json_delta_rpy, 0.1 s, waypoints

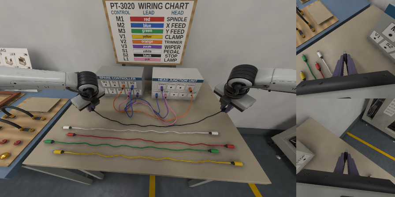R 505 -377 92, 26 -40 -88, -87 -49 -4, 14. L 495 343 63, 25 43 -87, 86 -51 0, 14. Base. Head 3 44. Camera 152 4 486, 72 4 -69, 5 -100 0

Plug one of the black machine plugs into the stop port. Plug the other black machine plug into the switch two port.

{"right": {"position": {"x": 38.5, "y": 12.8, "z": 10.3}, "rotation": {"roll": 0.9, "pitch": -1.3, "yaw": 13.6}, "grip": 0.00}, "left": {"position": {"x": 23.0, "y": -15.1, "z": 4.4}, "rotation": {"roll": 0.0, "pitch": -0.2, "yaw": -13.7}, "grip": 0.00}, "base": {"forward": 0.1, "left": -0.1, "turn_left": 0.0}, "head": {"pan": -0.3, "tilt": -0.1}}
